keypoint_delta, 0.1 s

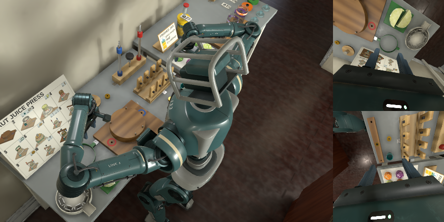R 207 1106 1057, 1 100 0, -84 1 55, 73. L -200 1103 633, 0 100 1, -41 1 -91, 49. Base. Camera 1395, 9 82 56, 99 -11 0

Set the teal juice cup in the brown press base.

R516560518483501482518499521 L488551472501500497496502499 B500500500
